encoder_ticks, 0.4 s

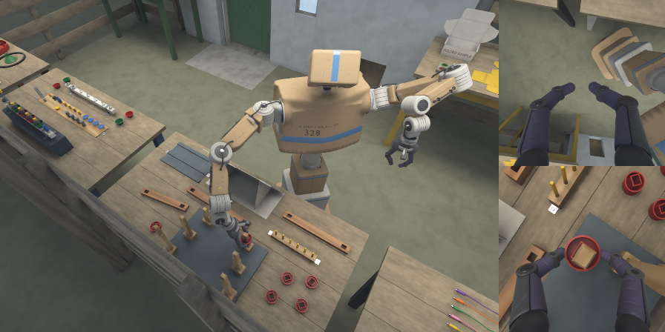R joints 88 53 -113 56 -59 36 111, 443 -440 966, 9 41 -91, 98 -20 1, 50, tips 0 -32 146, 0 34 146. L joints 144 35 -117 126 -73 37 -127, 308 261 1203, 2 4 -100, -53 -85 -5, 20, tips 0 19 146, 0 -18 147. Torso joints 620. Base. Camera 984 -451 2200, -61 6 -79, 14 99 -4
3047,2652,765,2688,1380,2452,3314,50,0,-32,146,0,34,146,3689,2451,713,3480,1219,2465,605,20,0,19,146,0,-18,147,620,0,0,2048

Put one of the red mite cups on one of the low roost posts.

3028,2645,767,2674,1395,2454,3312,35,0,-21,143,0,16,142,3689,2451,713,3479,1219,2465,605,21,0,19,146,0,-19,147,620,0,0,2048
